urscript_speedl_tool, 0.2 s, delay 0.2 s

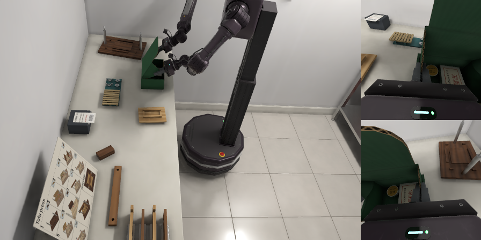R -45 1227 1809, -78 63 -3, -3 2 100, 2. L -28 1254 1611, -87 49 -8, -11 -2 99, 2. Base. Camera 2180, 8 72 69, 99 -10 0

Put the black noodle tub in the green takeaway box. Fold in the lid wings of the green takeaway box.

speedl(in_tool([-0.005, 0.002, -0.003, 0.00, 0.04, 0.00]), a=5) # right
rq_move(194) # right
speedl(in_tool([-0.004, -0.001, -0.001, -0.02, 0.04, -0.01]), a=5) # left
rq_move(255) # left
set_base([0.000, 0.000, 0.00])
